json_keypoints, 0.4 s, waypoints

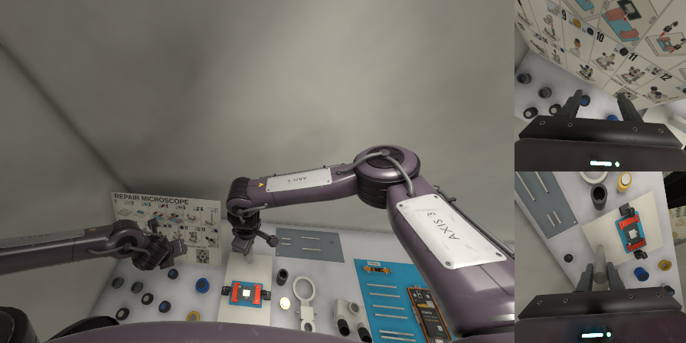R 374 60 186, -1 -2 -100, -94 34 0, 25. L 340 324 154, 31 15 -94, 42 -91 0, 66. Base. Head 5 48. Camera 135 11 836, 67 6 -74, 9 -100 0
{"right": {"points": [374.7, 62.5, 306.0, 394.9, 52.7, 186.1, 353.0, 67.8, 186.0]}, "left": {"points": [303.3, 305.7, 266.3, 358.4, 284.6, 153.4, 322.2, 362.4, 153.8]}, "base": [0.0, 0.0, 0.000], "head": [0.088, 0.831]}

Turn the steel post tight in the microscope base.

{"right": {"points": [374.9, 60.6, 306.3, 378.9, 50.7, 186.4, 368.7, 68.5, 186.3]}, "left": {"points": [303.2, 305.1, 266.5, 358.3, 284.1, 153.6, 322.1, 361.8, 154.0]}, "base": [0.0, -0.1, 0.000]}
